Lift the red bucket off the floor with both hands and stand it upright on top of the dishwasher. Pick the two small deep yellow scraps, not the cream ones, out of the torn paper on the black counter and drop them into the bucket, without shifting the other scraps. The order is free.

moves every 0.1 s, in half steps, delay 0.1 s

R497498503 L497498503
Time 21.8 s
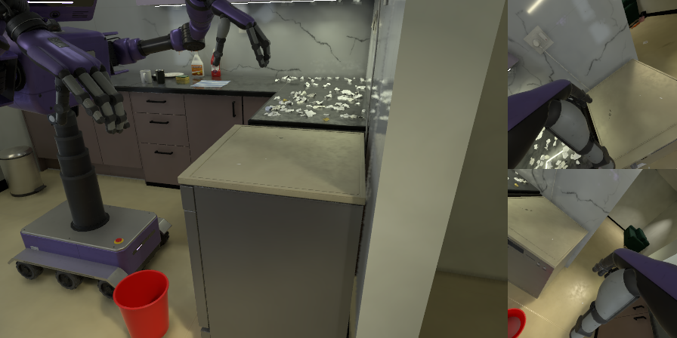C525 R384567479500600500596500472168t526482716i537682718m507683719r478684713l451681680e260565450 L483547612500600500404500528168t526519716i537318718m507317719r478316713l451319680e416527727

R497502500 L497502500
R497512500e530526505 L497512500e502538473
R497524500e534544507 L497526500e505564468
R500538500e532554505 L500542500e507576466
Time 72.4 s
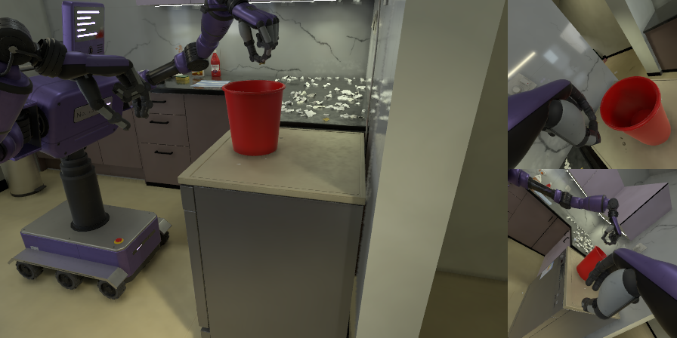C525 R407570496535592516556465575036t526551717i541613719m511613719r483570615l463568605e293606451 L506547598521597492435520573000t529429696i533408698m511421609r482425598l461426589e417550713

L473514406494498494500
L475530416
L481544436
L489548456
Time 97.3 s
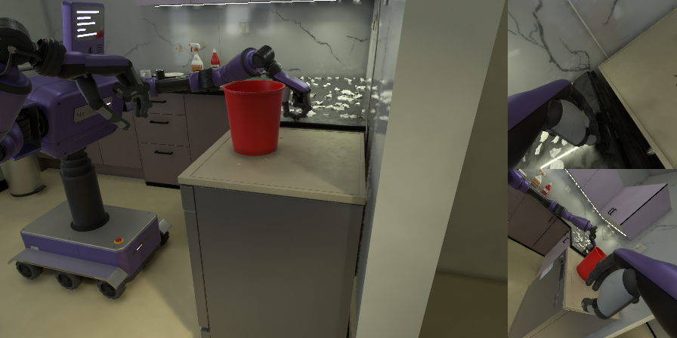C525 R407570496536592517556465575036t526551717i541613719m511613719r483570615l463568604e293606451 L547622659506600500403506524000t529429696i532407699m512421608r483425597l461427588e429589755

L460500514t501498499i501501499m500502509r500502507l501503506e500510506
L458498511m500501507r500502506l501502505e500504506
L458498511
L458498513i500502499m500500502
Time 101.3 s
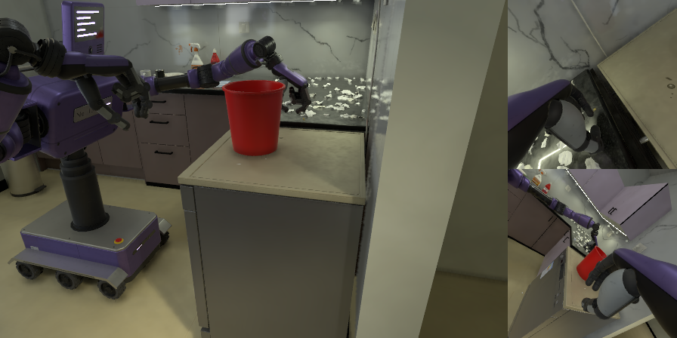C525 R407570496536592516556465575036t526551717i541613719m511613719r483570615l463568604e292606451 L548616660497600500402497521017t529448695i530386698m511423630r483430616l463431604e429581743

L540514492
L528512494500496488500
L514506498
hold
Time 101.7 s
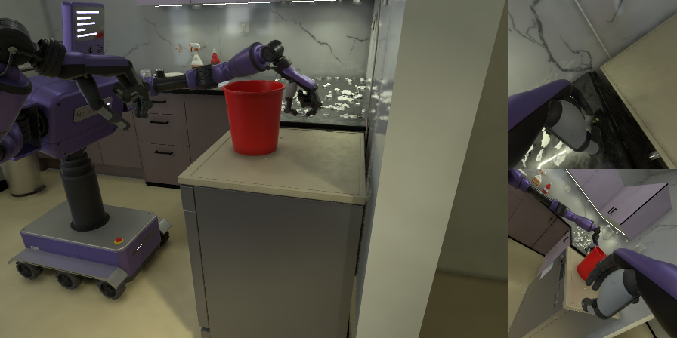C525 R407570497536592516556465575036t526551717i541613719m511613719r483570615l463568604e292606451 L557619658499600500402499520021t529451695i529383698m511423630r483430616l463431604e429581736

hold
hold
L502504508498506496500t500497500i500503500
L506510514498512496500t500496500i500501499m500500499r500500499
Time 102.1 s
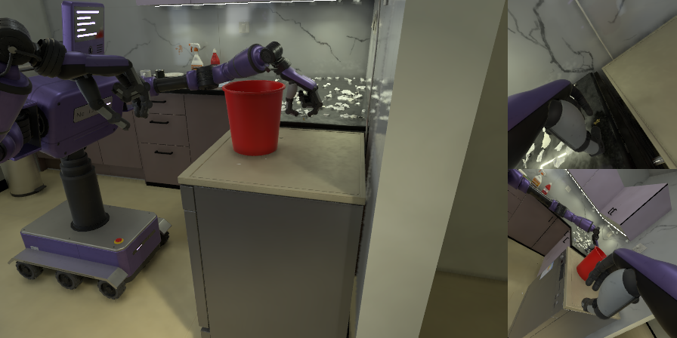C525 R407570496536592516556465575036t526551717i541613719m511613719r483570615l463568604e293606451 L557619658503600500402503520021t529450696i529383698m511423630r483430616l463431604e429583740

L504514514t501492498i501505497m500500496r500499496l500500497
L500512504t500496500i501503500m499500500r499500500l501500500
L496508500i500501501m500500502r500500501
L496506502i500501501l500500502
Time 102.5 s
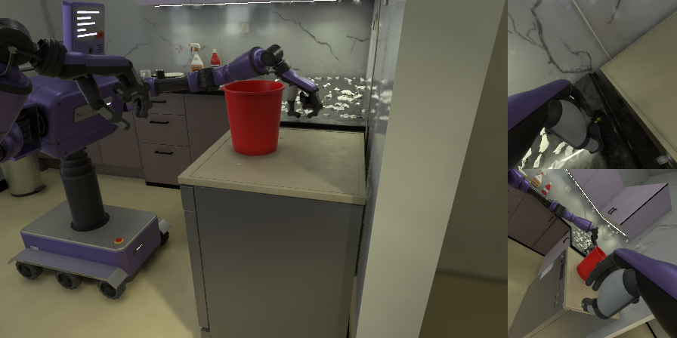C525 R407570496536592516556465575036t526551717i541613719m511613719r483570615l463568604e292606451 L559623660504600499403505525012t530444695i530387697m511424628r482430614l463432603e429586743

Lt500499500i500503500m500500501
Lt500498500
Li500503500l501500500
Lt500501499i500500499
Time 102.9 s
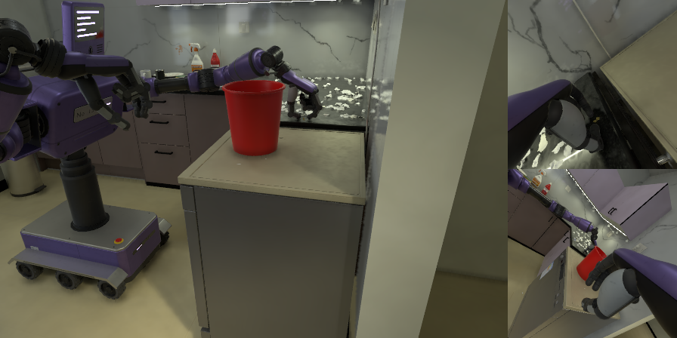C525 R407570496536592516556465575036t526551717i541613719m511613719r483570615l463568604e292606451 L559623660504600499403505524010t530443695i530389698m511424630r483429615l462432605e430586743

Lt501495498i501506497m500500496r500500496l501500496
Lt500500501i500502500m500499500r500500501l501500500
Lt500499500i500502500m500500499r499500500l500500499
Lt500494498i501506498m500500496r499499497l500499497
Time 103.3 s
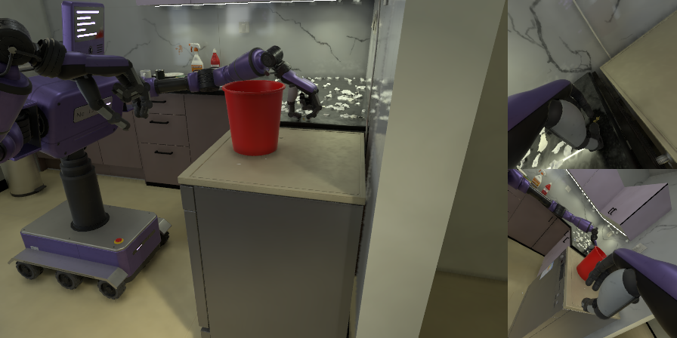C525 R407570496536592516556465575036t526551717i541613719m511613719r483570615l463568604e292606451 L559623660504600499403504524007t530441695i530392697m511424628r483430614l463432603e430586743

L496498500t499502500i499499500m500500502r500500501l500500501
Lt500499500i500502500m500500501r501500500l501500500
L494500500t499501502i499500502m500500504r500500503l501501503
Lt500497501
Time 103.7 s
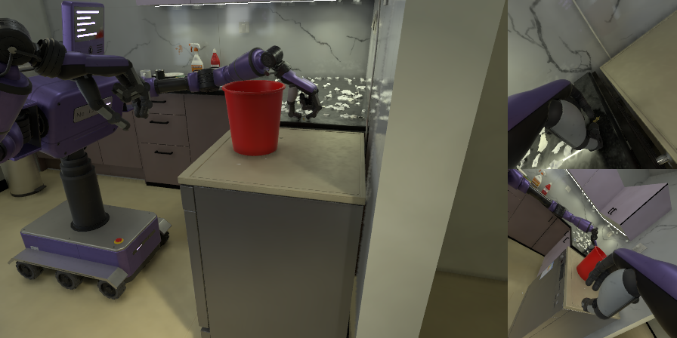C525 R407570496536592516556465575036t526551717i541613719m511613719r483570615l463568604e292606451 L558624660504600499403504524005t529440695i530393697m511424628r483429614l463431603e430586743

L496498500t500497501i500503501
Lt500496500i500504500
Li501505500
Lt500498500i501505500
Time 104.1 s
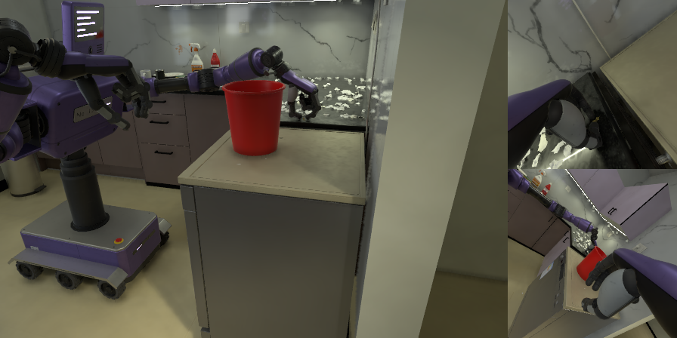C525 R407570496536592516556465575036t526551717i541613719m511613719r483570615l463568604e292606451 L558623660504600499403505524000t529436696i530396698m511425629r483429615l463432604e430586743

Lt500498500i501505500
Lt500498500i500505500
Lt500497500i500505500
Lt500497500i500505500
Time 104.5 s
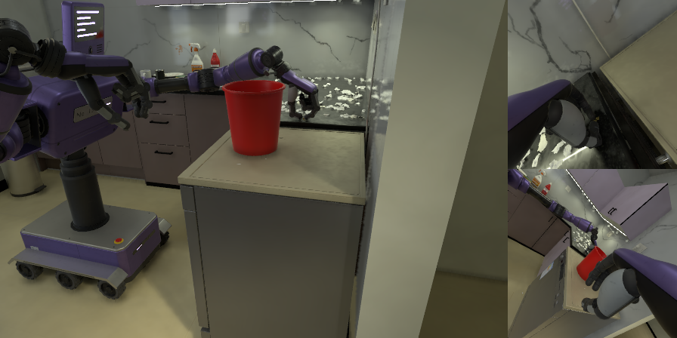C525 R407570496536592516556465575036t526551717i541613719m511613719r483570615l463568604e292606451 L558623660504600499403505524000t530433696i531402698m511424630r483429615l463432604e430586743

Lt500496500i501505500
Lt500496500i501505500
Lt500496500i500505500
Lt500495500i500505500
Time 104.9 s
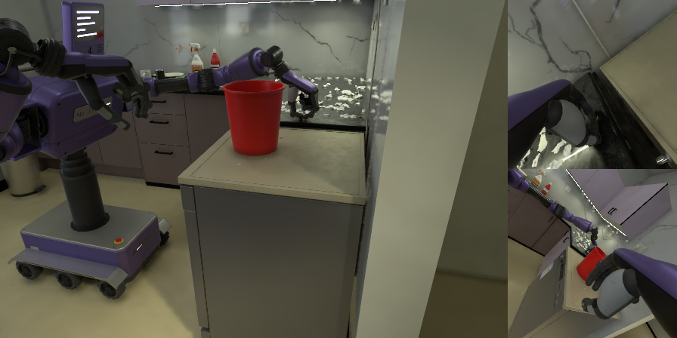C525 R407570496536592516556465575036t526551717i541613719m511613719r483570615l463568604e292606451 L558623660504600499403505524000t530429696i532407698m511424630r483429615l463432604e430586743

Lt500494499i500505499
Lt500496498i500504498
Lt501490495i502510495m500499496r500500496l500499496
Lt502485492i503515492m500501494r500500495l501499495
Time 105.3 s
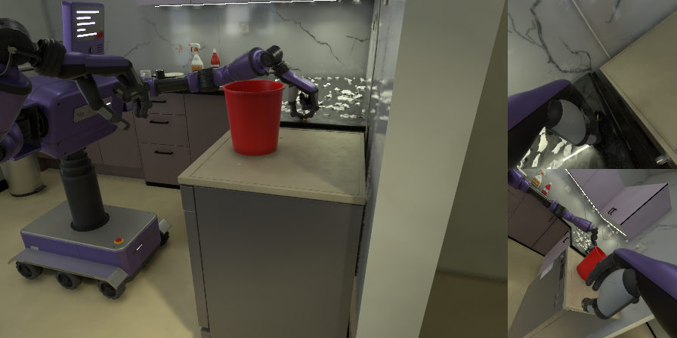C525 R407570496536592516556465575036t526551717i541613719m511613719r483570615l463568604e292606451 L558623659504600499403505524000t529428697i532407699m511424629r483429615l463432604e430586743

Lt502483492i503516491m500501494r500500495
Lm500500494r500500495l501499496
Li503516492m500500494r500499495l501499496
Lm500500495r500499495l501499496
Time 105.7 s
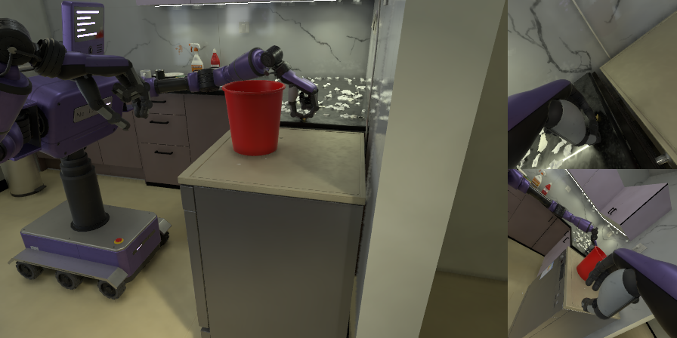C525 R407570496536592516556465575036t526551717i541613719m511613719r483570615l463568604e292606451 L558623660504600499403505524000t529428696i532408698m512424621r483430608l463430598e430586743

Lm500500495r500499495l500499496
Lm500500495r499499495l500499496
L496498502m500500495r499499495l500499496
L496494502m499499496r499498496l500499497
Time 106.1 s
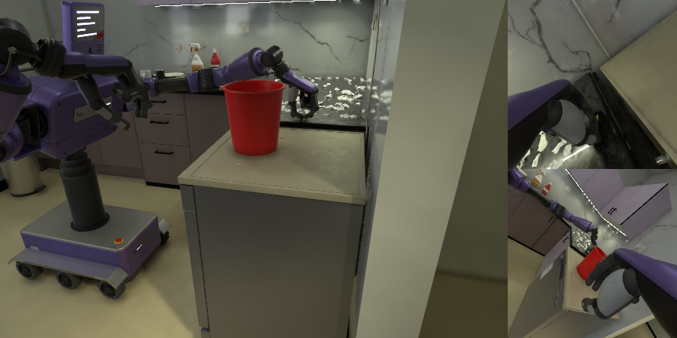C525 R407570496536592516556465575036t526551717i541613719m511613719r483570615l463568604e292606451 L558623660504600499403505524000t529428696i532408698m512424614r483429602l462429592e430586743

L496488502m499498497l500498497
L496480500m500498498r500497498
L496474500m500498499
L496470500m500499499
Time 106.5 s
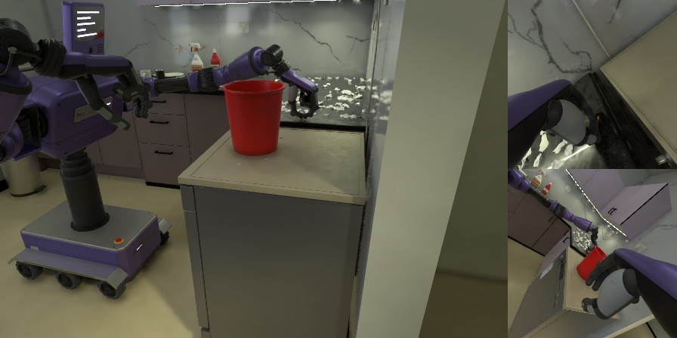C525 R407570497536592516556465575036t526551717i541613719m511613719r483570615l463568604e292606451 L558621660504600499403504524000t529428696i532408699m511422610r483426598l461426589e429584742

L496470500r499499499
L496474500
L496484500
hold
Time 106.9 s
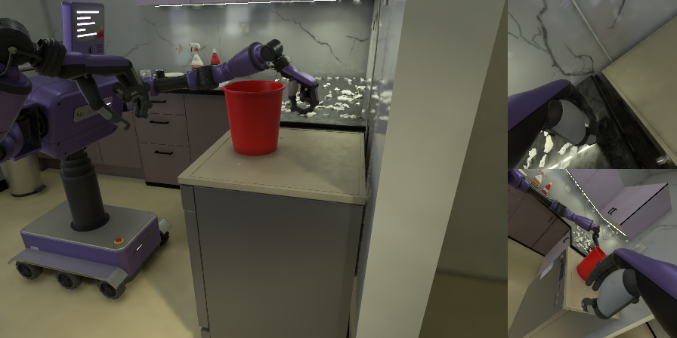C525 R407570496536592516556465575036t526551717i541613719m511613719r483570615l463568604e292606451 L558615660504600499403504524000t529428696i532408699m511421609r482425598l461426589e429581740

hold
L492486500e496494474
L484468500496502498500e500488484
L476448498494502498500
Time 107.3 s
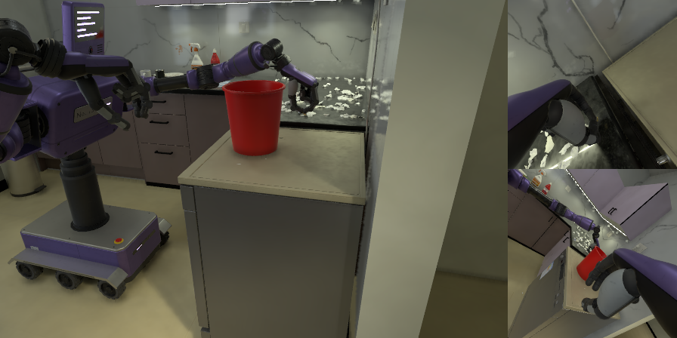C525 R407570496536592516556465575036t526551717i541613719m511613719r483570615l463568604e293606451 L557613659505600498403505525000t529428696i532408699m511421609r482425598l461426589e429580743

L468434496494502498500
L460422490492502498500
L454412479492504500500
L450408471492504500500
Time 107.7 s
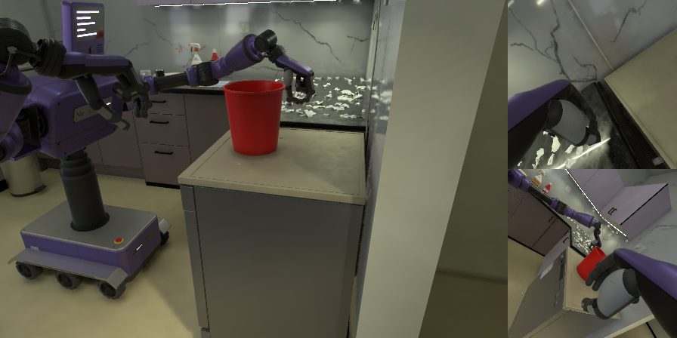C525 R407570496536592516556465575036t526551717i541613719m511613719r483570615l463568604e292606451 L551599657508599493404510525000t529428696i532408699m511421609r482425598l461426589e428576748

L446410459492504500500e496462462
L447418447494502502500e491462452
L449422441494502502500e493460442
L447422437494502500500
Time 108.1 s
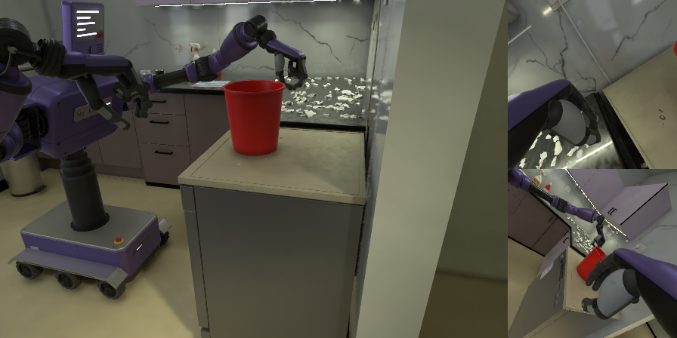C525 R407570497536592516556465575036t526551717i541613719m511613719r483570615l463568604e292606451 L540581647510599487404513526000t529428696i532408699m511421609r482425598l461426589e426568746

L447426439496502500500
L447422439494504498500
L443420437494504498500
L445430433494502498500
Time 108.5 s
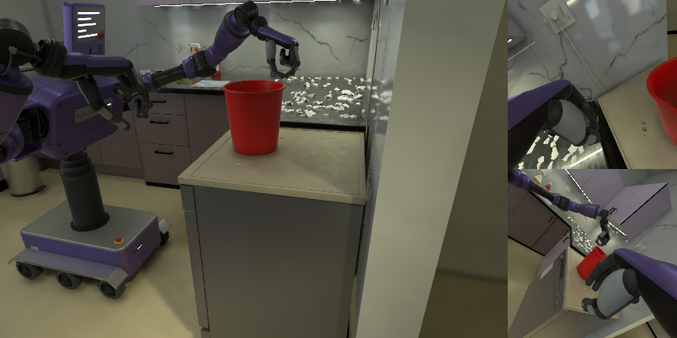C525 R407570496536592516556465575036t526551717i541613719m511613719r483570615l463568604e293606451 L530564634511598483405515527000t529428696i532408699m511421609r482425598l461426589e424560738

L449444425494502498500
L451452419496502498500e485474424
L451456413496502500500e479470418
L451464405e475474412
